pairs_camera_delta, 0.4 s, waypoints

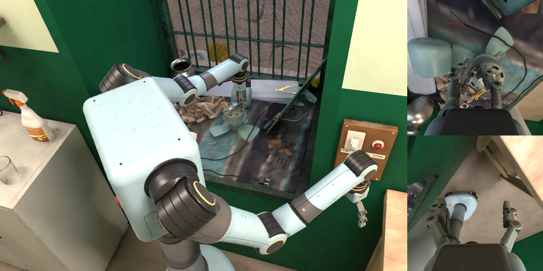R 456 235 1202, 12 67 73, 43 63 -65, 104. L 176 -154 1759, 13 67 73, -8 75 -66, 16. Camera 1342, -12 -67 -73

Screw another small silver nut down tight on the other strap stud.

R: position x=+0 y=+0 z=+0 | L: position x=-2 y=-5 z=+5 rotation rx=-5.1 ry=-27.6 rz=-30.1 grip=+1
